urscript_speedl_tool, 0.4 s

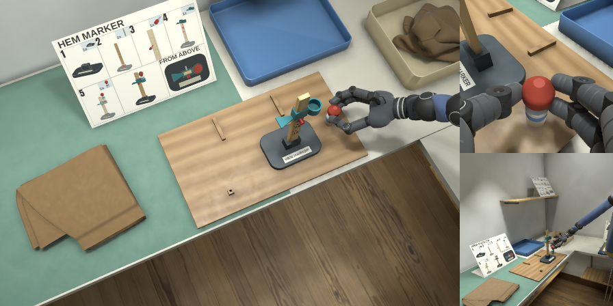R 318 1347 694, -80 56 23, 28 -1 96, 28, tips 0 -25 176, 15 25 178, -15 25 178. Base. Camera 1441, 0 92 38, 100 0 0

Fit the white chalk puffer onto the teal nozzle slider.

speedl(in_tool([0.094, 0.002, -0.057, 0.01, -0.01, 0.00]), a=5)
rq_move(233)
set_thumb([0.000, 0.000, 0.000])
set_index([0.000, 0.000, 0.000])
set_middle([0.000, 0.000, 0.000])
set_base([0.000, 0.000, 0.000])
